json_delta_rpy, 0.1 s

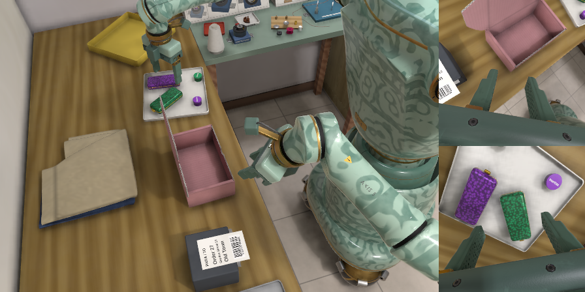R 632 -316 103, 1 -1 -100, -56 83 -1, 80. L 530 141 183, 38 -47 -80, -74 -67 4, 40. Base. Camera 691 593 824, -14 -63 -77, -96 28 -6

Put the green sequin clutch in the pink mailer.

{"left": {"position": {"x": 4.9, "y": 6.2, "z": 2.5}, "rotation": {"roll": -0.5, "pitch": -1.2, "yaw": -1.9}}}
